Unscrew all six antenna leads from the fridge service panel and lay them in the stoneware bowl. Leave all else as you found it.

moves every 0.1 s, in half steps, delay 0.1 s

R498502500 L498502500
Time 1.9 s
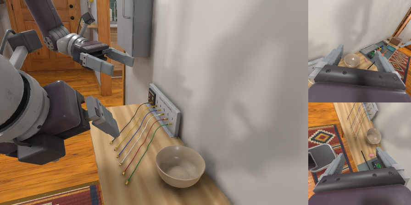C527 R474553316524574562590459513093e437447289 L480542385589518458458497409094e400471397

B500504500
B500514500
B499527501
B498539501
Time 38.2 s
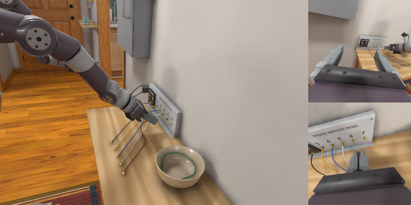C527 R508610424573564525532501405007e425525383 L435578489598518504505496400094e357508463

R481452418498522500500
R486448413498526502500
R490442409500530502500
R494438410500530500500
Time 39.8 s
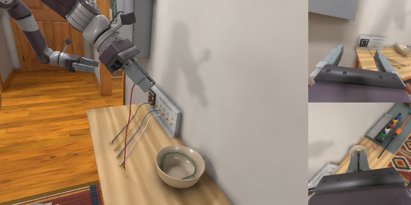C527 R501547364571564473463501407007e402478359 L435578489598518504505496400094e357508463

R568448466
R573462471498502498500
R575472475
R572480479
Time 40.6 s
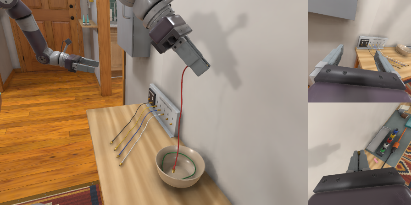C527 R529533353569565469459500409007e422484359 L435578489598518504505496400094e357508463

R521502497
R514502498
R506502499
hold
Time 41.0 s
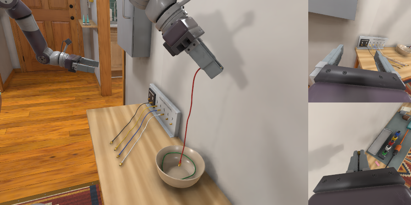C527 R535533352570564469459500409007e427487359 L435578489598518504505496400094e357508463

hold
hold
hold
hold
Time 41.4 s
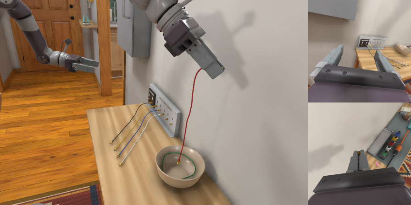C527 R535533352570564469459501409007e427487359 L435578489598518504505496400094e357508463

hold
hold
R496500499
hold
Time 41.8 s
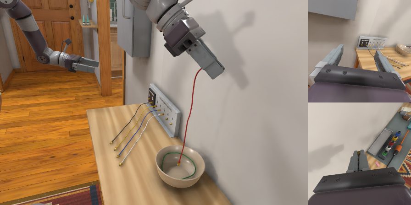C527 R535533352570564469459501409007e427487359 L435578489598518504505496400094e357508463

hold
hold
hold
hold
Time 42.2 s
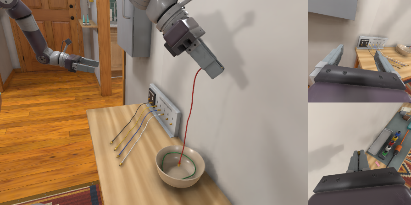C527 R535533352570564469459501409007e427487359 L435578489598518504505496400094e357508463

hold
hold
hold
hold
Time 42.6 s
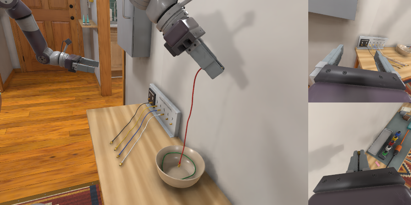C527 R535533352570564469459501409007e427487359 L435578489598518504505496400094e357508463

R494520499
R490542496
R493558491
R502568486
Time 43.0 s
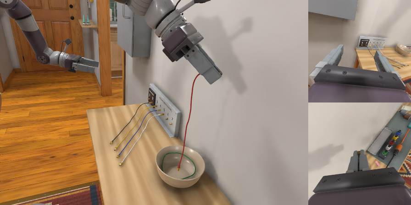C527 R534537352570564469459501409007e427487359 L435578489598518504505496400094e357508463

R519570481
R536564477
R550556480
R555552488
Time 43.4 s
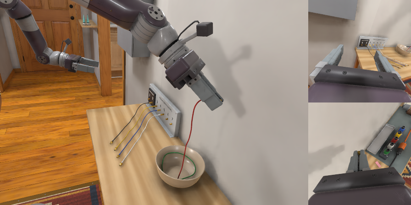C527 R539552348570565469459500409007e433493358 L435578489598518504505496400094e357508463

R544552513
R528554539
R507550556
R492548564
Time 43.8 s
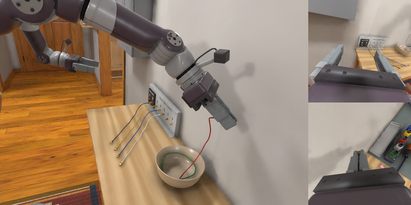C527 R549563350570565469459500409007e443505360 L435578489598518504505496400094e357508463

R481548568500500500500
R473548567
R466548561502500502500
R457550556503500505500
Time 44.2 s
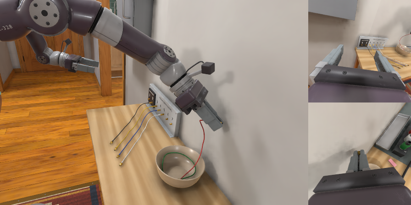C527 R546574364570564468459500409007e444510368 L435578489598518504505496400094e357508463

R447554540503500507500
R440558523503500507500
R437558502503500507500
R436558484503500509500
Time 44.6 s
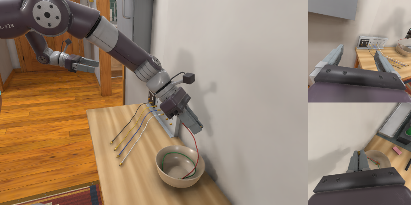C527 R536585373568567470459501409007e441511373 L435578489598518504505496400094e357508463

R442560469504500511500
R452562456506500513500
R468564448507500517500
R484566447507500519500
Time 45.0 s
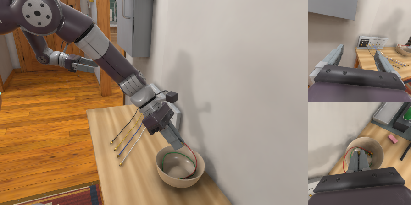C527 R524598368563573472459501409007e438511370 L435578489598518504505496400094e357508463

R501566456509500522500
R515562468509500520500
R521550481508498515500
R518536489504500511510
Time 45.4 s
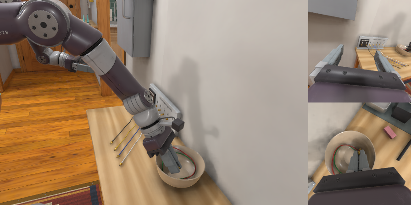C527 R523612359550583478459501409007e446516364 L435578489598518504505496400094e357508463

R511518496503500507500
hold
hold
hold
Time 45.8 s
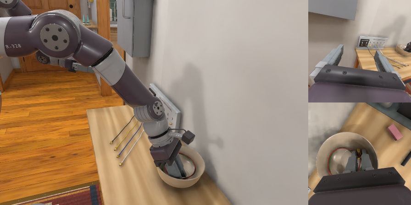C527 R526617357545587480459501409017e450520362 L435578489598518504505496400094e357508463

hold
R498502500
hold
hold
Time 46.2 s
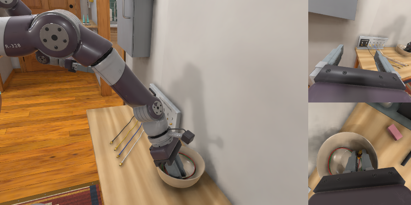C527 R526617357546587480459501409017e450520362 L435578489598518504505496400094e357508463

hold
hold
hold
hold
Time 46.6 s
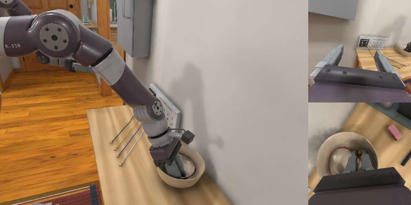C527 R526617357546587480459501409017e450520362 L435578489598518504505496400094e357508463

R494482499498500498500
R491460503
R484444512499498496500
R476438521497494491500
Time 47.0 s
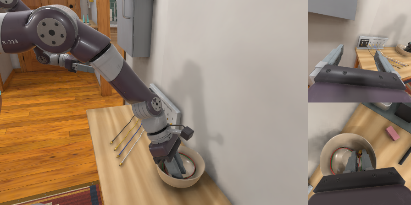C527 R526613357547586480459501409017e448517362 L435578489598518504505496400094e357508463

R467436539494488485500
R462438561493480481500
R465448579493476481500
R471462591497474483500
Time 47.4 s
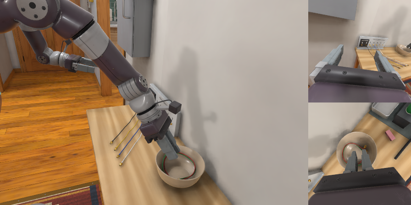C527 R520599366557580481468501405017e438506366 L435578489598518504505496400094e357508463

R482478598499472484500
R492492604499470484500
R495502607499470484500
R497508607500470486500
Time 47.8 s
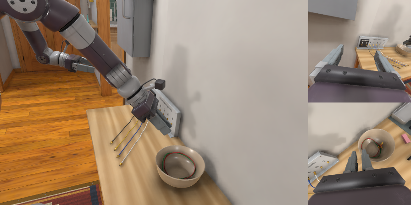C527 R517593387570571492488501401017e429506373 L435578489598518504505496400094e357508463

R495514607500472490500
R491516606501472492500
R485514605503472494500
R479514604503472496500
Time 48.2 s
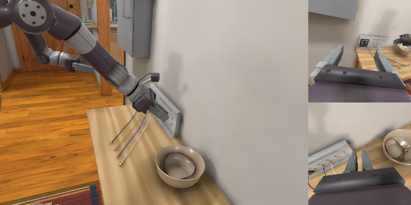C527 R517595410576565507509500400017e428513381 L435578489598518504505496400094e357508463

R474520601502472498500
R474526597504472501500
R485536581506478501500
R496546560508484501500
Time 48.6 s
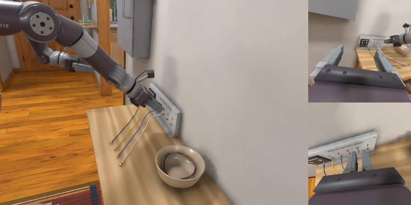C527 R513599433573564522528501404017e427519388 L435578489598518504505496400094e357508463

R504552537512492504500
R509550522515496506500
R508542511514498504500
R507530505510500504500
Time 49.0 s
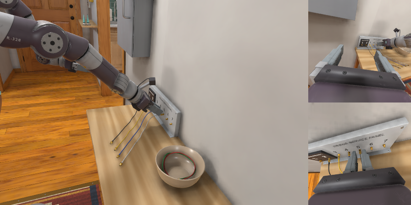C527 R514609442570564532535509407017e429531391 L435578489598518504505496400094e357508463

R502516500506500501500
hold
hold
hold
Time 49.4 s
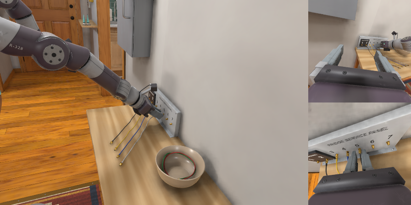C527 R515613443569563535535514407017e429537390 L435578489598518504505496400094e357508463

R500502498
hold
R500506498504500503500
R502512500511500506500
R502512500514500504483
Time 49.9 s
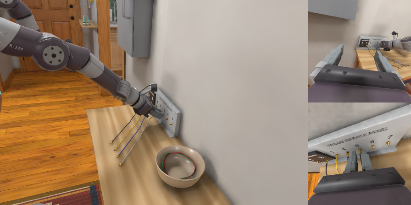C527 R515614443568563536535515407017e430538389 L435578489598518504505496400094e357508463

hold
R500502498
hold
R500502498492500497500
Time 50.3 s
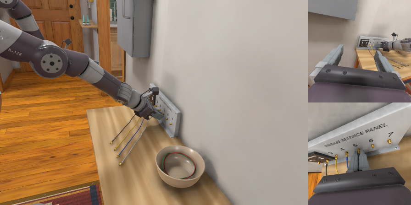C527 R515615444567562540535521409007e429542388 L435578489598518504505496400094e357508463

R500502498479500491500
R501502496468500487500
R501502496466500486500
R501502496466500486500
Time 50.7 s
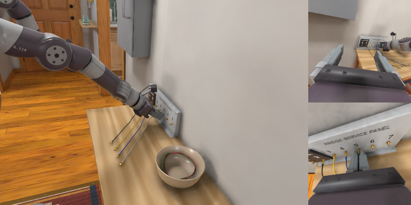C527 R515615443571564530535505406007e431537393 L435578489598518504505496400094e357508463

R501502496464498484500
R501502496474498488510
R500502498488500496505
hold
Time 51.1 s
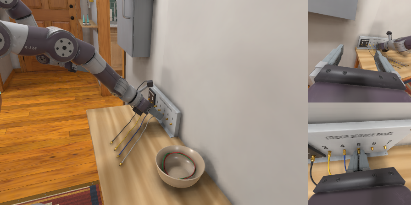C527 R516615442577562514534479408017e432535400 L435578489598518504505496400094e357508463

R498500498500498500500
R496494501502498500500
R494486509506500501500
R499484506506500501500
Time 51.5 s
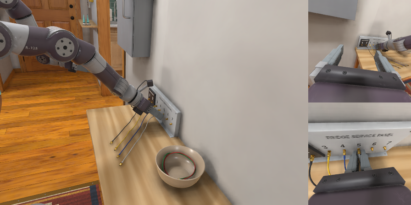C527 R516615443577563514535478409012e432534400 L435578489598518504505496400094e357508463

R503488494506500503500
R504506486508500503500
R504530486508500503500
R501534494508500503500
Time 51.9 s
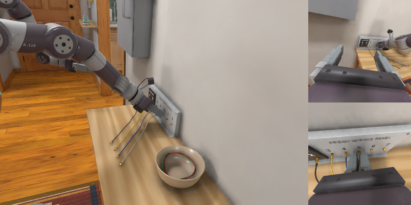C527 R516613443576563517535483408012e432533399 L435578489598518504505496400094e357508463

R495522505508500503500
R492498511508500503500
R492472509506500501500
R498466502506500501500
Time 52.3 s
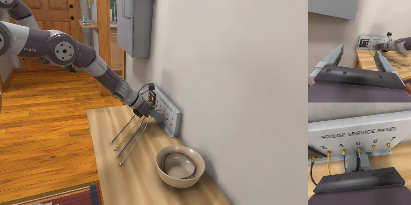C527 R516617443574564521535490407012e432536398 L435579489598518504505496400094e357508463

R503480492508500503500
R504506486508500503500
R502532488508498503500
R498534498508498503500
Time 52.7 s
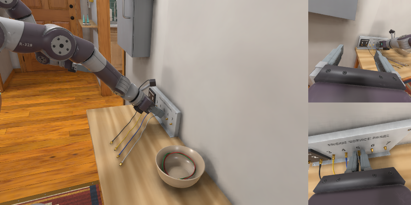C527 R516613443573564524535495406012e432533396 L435578489598518504505496400094e357508463

R495520507506500503500
R492494511504502501500
R493468507
R496466497502500500500
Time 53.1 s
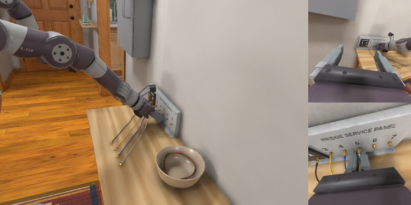C527 R516617444572564527535500406013e432537395 L435578489598518504505496400094e357508463

R502482488
R504508486
R503532492
R498536500
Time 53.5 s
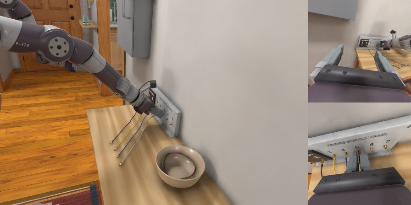C527 R516613442572564527535500406012e432533394 L435578489598518504505496400094e357508463

R495520507
R492494511
R493470505
R498466498
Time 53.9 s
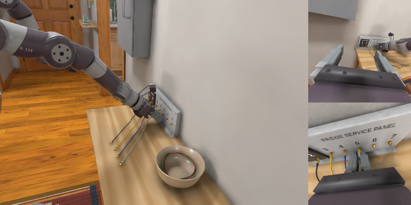C527 R515617444572564527535500406013e432537395 L435578489598518504505496400094e357508463

R504480488
R504504486
R503518492
R500520498
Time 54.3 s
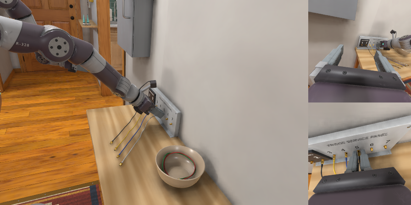C527 R516613442572564527535500406012e432533394 L435578489598518504505496400094e357508463

R496510501
R493504503
hold
hold
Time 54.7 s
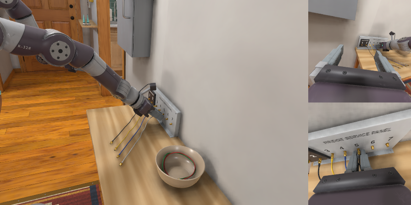C527 R515615443572564527535500406012e432535394 L435578489598518504505496400094e357508463

R498500498500500500488
hold
hold
R498502498
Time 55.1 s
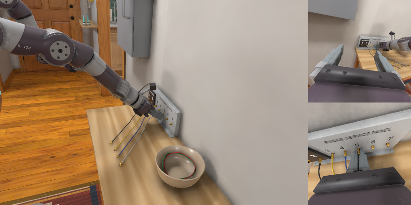C527 R515615443572564527535500406007e432535394 L435578489598518504505496400094e357508463

hold
R495502495
R489500494
hold
R496500497
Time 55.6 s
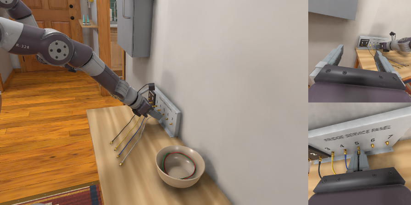C527 R514615443572564527535500406007e431535394 L435578489598518504505496400094e357508463

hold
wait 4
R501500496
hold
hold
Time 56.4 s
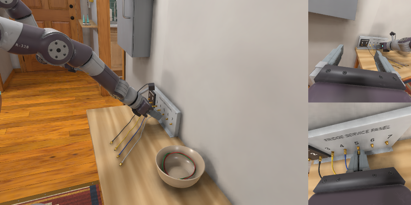C527 R514615442572564527535500406007e431535394 L435578489598518504505496400094e357508463

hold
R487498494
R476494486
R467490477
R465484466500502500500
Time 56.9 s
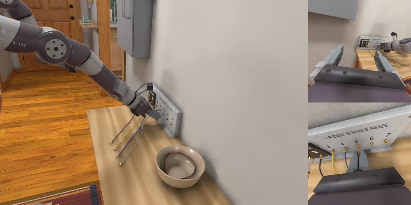C527 R512615441572564527535501406007e429534393 L435579489598518504505496400094e357508463

R467476452500506500500
R469470440500510500500
R473462431498516502500
R476456423498520502500
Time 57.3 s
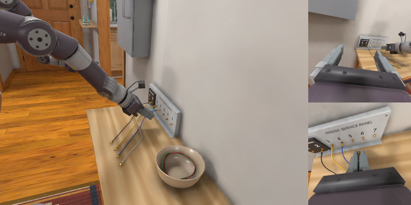C527 R504609432573563525532501405007e422526386 L435578489598518504505496400094e357508463

R481450416500524502500
R486444409500528500500
R491438405498530500500
R494434408498532502500
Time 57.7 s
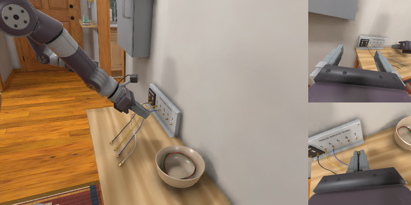C527 R499598415576564513516501401007e416513379 L435578489598518504505496400094e357508463

R494430412498532502500
R491424416498530502500
R488420421498528500500
R487416427500528500500
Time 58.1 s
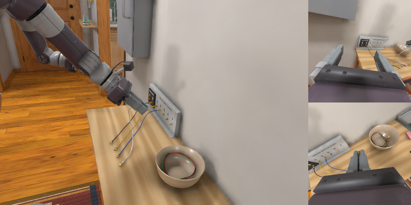C527 R497582397577564496494501400007e410499372 L435578489598518504505496400094e357508463

R489412431500528502500
R492410436498528502500
R499412441498526502500
R509412443500522502500
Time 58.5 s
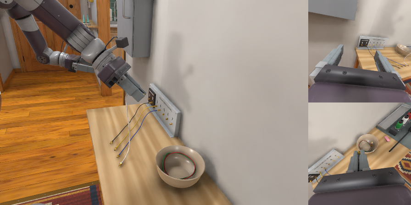C527 R495563382575564481475501403007e403486365 L435578489598518504505496400094e357508463

R521414445500518500500
R535420447498514500500
R551430449498510500500
R562442451500508498500
